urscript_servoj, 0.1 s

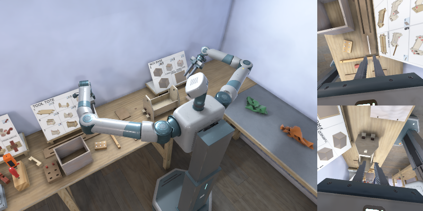R joints 103 72 -98 100 130 -75 -65, 550 -348 1184, 2 64 -77, -100 3 0, 32. L joints 93 55 -90 77 92 -93 -68, 670 473 1100, 0 -1 -100, 100 0 0, 22. Torso joints 814. Base. Camera -550 711 2342, 57 -40 -71, -55 -83 3
servoj([1.8022, 1.2650, -1.7183, 1.7421, 2.2715, -1.3018, -1.1401]) # right
rq_move(191) # right
servoj([1.6212, 0.9586, -1.5662, 1.3428, 1.5980, -1.6179, -1.1868]) # left
rq_move(212) # left
set_torso([0.814])
set_base([0.000, 0.000, 0.0000])

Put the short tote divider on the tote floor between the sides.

servoj([1.8019, 1.2644, -1.7185, 1.7410, 2.2718, -1.3026, -1.1403]) # right
servoj([1.5318, 0.9703, -1.5731, 1.3220, 1.5592, -1.5277, -1.2198]) # left
set_base([0.000, 0.000, 0.0002])
